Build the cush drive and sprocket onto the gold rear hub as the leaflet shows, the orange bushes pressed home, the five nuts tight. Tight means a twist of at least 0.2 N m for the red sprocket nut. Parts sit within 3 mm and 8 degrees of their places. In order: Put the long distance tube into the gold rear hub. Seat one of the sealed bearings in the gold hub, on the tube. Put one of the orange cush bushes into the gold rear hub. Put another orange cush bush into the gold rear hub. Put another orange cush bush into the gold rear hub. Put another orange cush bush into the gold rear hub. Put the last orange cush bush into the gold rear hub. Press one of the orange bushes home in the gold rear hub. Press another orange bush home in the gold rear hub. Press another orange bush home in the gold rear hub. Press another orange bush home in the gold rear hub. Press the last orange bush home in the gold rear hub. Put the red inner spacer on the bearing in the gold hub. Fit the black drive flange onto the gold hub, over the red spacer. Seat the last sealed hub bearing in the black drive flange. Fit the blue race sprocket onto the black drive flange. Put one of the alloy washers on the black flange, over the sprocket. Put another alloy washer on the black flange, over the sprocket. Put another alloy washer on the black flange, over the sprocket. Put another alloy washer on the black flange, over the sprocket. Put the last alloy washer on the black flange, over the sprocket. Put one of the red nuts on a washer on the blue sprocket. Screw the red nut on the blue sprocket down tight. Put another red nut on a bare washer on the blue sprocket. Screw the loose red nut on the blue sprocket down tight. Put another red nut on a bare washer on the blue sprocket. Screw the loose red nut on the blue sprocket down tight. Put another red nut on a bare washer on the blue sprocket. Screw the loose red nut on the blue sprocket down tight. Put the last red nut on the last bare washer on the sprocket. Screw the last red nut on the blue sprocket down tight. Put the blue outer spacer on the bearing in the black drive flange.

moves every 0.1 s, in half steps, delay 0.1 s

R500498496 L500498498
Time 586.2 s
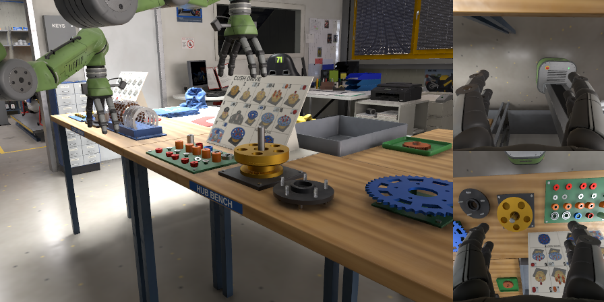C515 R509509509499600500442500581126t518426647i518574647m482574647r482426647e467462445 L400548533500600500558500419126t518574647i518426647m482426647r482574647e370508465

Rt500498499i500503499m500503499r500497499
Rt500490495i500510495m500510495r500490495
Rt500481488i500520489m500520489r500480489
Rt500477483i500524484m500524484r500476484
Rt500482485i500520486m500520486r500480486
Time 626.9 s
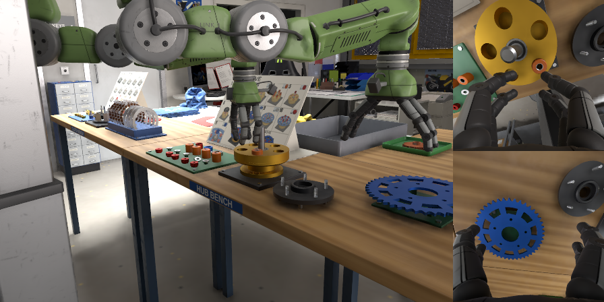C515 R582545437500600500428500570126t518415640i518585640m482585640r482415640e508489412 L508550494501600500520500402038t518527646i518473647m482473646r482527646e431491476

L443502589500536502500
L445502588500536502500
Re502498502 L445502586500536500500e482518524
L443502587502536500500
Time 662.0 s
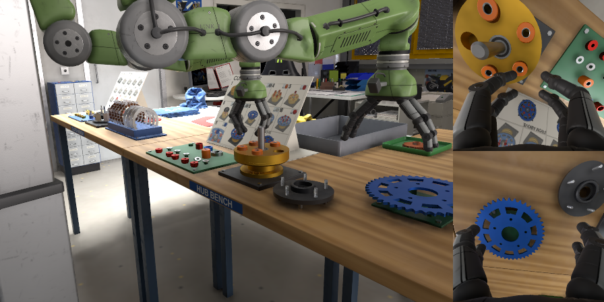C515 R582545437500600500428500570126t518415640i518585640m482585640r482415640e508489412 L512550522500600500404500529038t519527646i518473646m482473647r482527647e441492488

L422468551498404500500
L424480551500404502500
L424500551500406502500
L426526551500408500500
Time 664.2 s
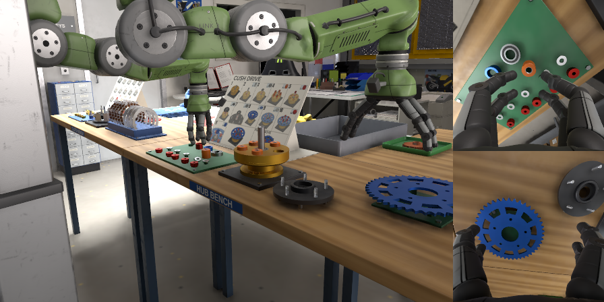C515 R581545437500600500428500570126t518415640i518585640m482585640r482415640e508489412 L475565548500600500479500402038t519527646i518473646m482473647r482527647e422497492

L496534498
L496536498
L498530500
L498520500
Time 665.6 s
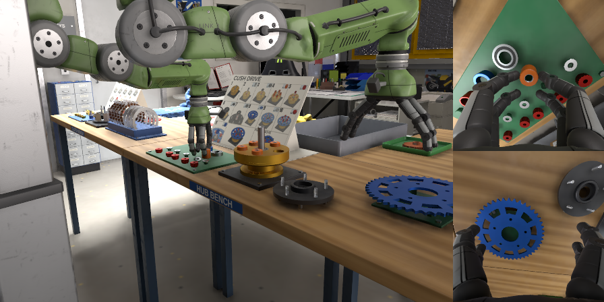C515 R581545437500600500428500570126t518415640i518585640m482585640r482415640e508489412 L475574547500600500479500402027t519522647i518479647m482480647r482520647e422500492

Lt500501500m500505500r500495500
Lm500505500r500495500
Lm500505500r500495500
Li500501500m500505500r500495500
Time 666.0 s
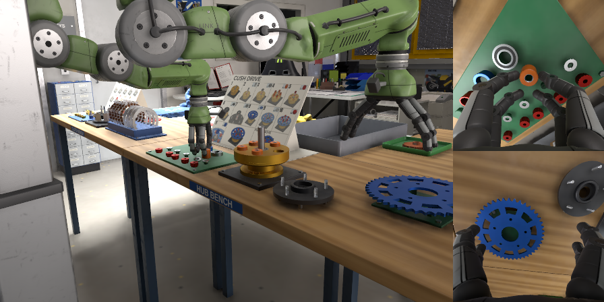C515 R581545437500600500428500570126t518415640i518585640m482585640r482415640e508489412 L475574547500600500479500402029t519523647i518478647m482486647r482514647e422500492

Lm500505500r500495500
Lm500505500r500495500
Lm500505500r500495500
Lm500505500r500495500
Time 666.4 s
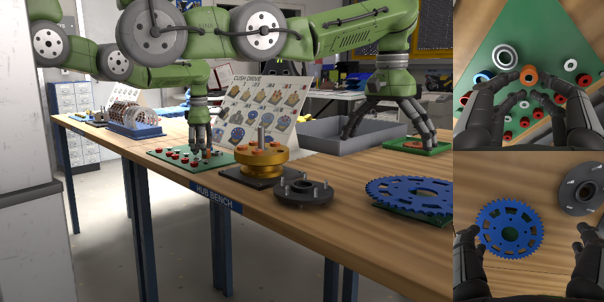C515 R581545437500600500428500570126t518415640i518585640m482585640r482415640e508489412 L475574547500600500479500402029t519523647i518478647m482492647r482509647e422500492

Lt500495499i500507498m500505498r500495498
Lt500490497i500514496m500511494r500489494
Lt500487496i500519493m500516491r500484491
hold
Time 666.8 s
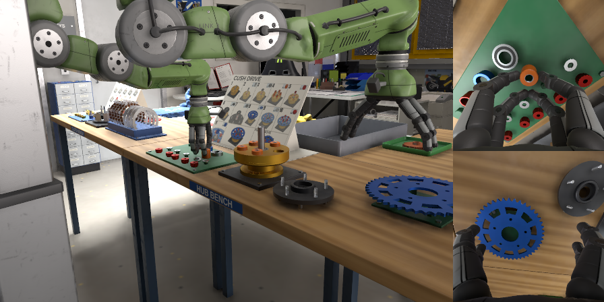C515 R581545437500600500428500570126t518415640i518585640m482585640r482415640e508489412 L475574547500600500479500402025t519521646i518480646m482494646r482506646e422500492

Lt500488496i500517494
hold
hold
L504478494500508500500
L514458486500518500500
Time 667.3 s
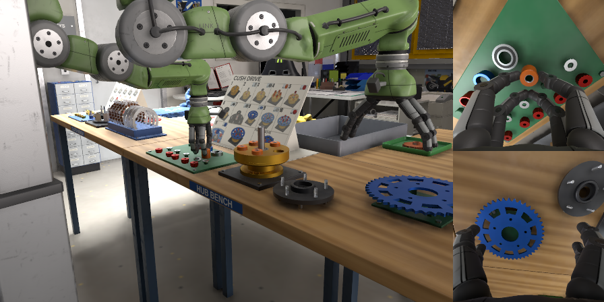C515 R581545437500600500428500570126t518415640i518585640m482585640r482415640e508489412 L475574547500600500478500402024t519521646i518481646m482495646r482506646e422500492

L534442468500542500500
L552436452500568500500
L565434441498582500500
L569438437498584500500
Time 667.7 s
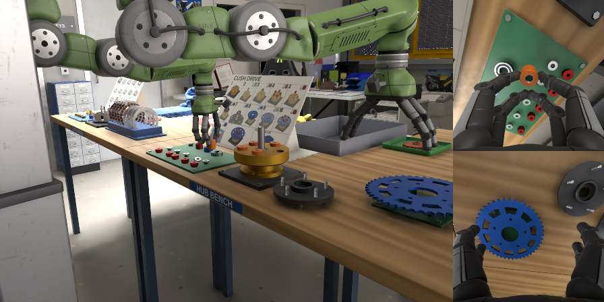C515 R581545437500600500428500570126t518415640i518585640m482585640r482415640e508489412 L484561539500600501443501418024t519521646i518481646m482495646r482506646e426495489

L569440439498586500500e538484492
L567440439498586500500e542482494
L567440439500586500500e546478494
L567440437500586500500e548472492
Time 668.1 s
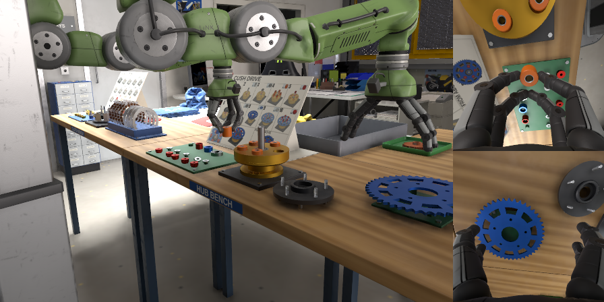C515 R582545437500600500428500570126t518415640i518585640m482585640r482415640e508490412 L500548526500600500405500468024t519521646i518481646m482495646r482506646e434491487

Re502498502 L567440437498586500500e552474494
L567438439498586500500
L567440439498584500500
L567444439498584498500
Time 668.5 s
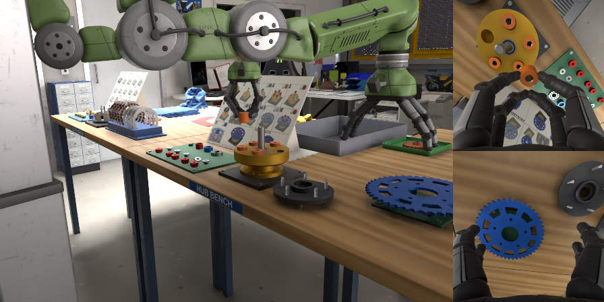C515 R581545437500600500428500570126t518415640i518585640m482585640r482415640e508489412 L515535512499600500405499532024t519521646i518481646m482495646r482506646e446485484

L562466443500580498500
L556496448500574498500
L548538454500564500500
L538572462500552500500
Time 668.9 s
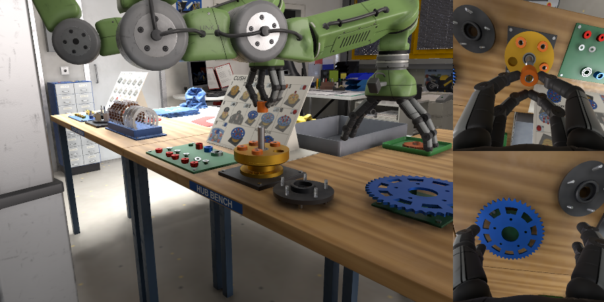C515 R582545437500600500428500570126t518415640i518585640m482585640r482415640e508489412 L528531500499600500439500579024t519521646i518481646m482495646r482506646e456483481

L530592472500542498500
L524590478498532498500
L516570484500522498500
L508546490500516496500
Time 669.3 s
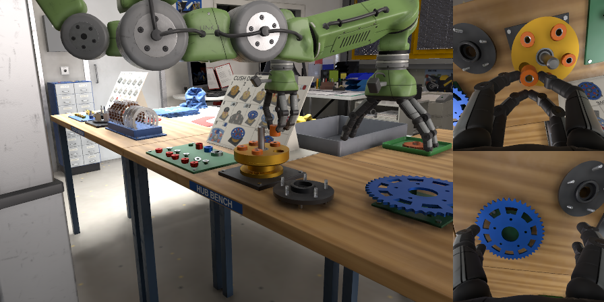C515 R582545437500600500428500570126t518415640i518585640m482585640r482415640e508489412 L535550494498600499465500594024t519521646i518481646m482495646r482506646e461490479

L500522496
L496508498
hold
hold
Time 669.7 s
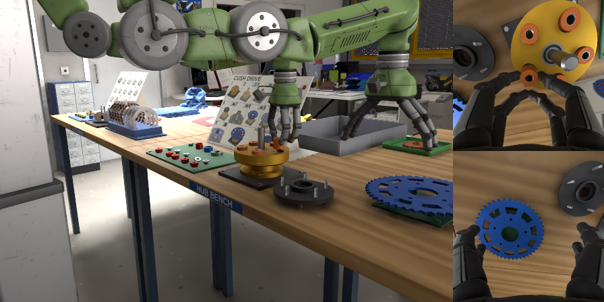C515 R581545437500600500428500570126t518415640i518585640m482585640r482415640e508489412 L536554493500600500470500595024t519521646i518481646m482495646r482506646e460492479

hold
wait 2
L496498502
L494498502
hold
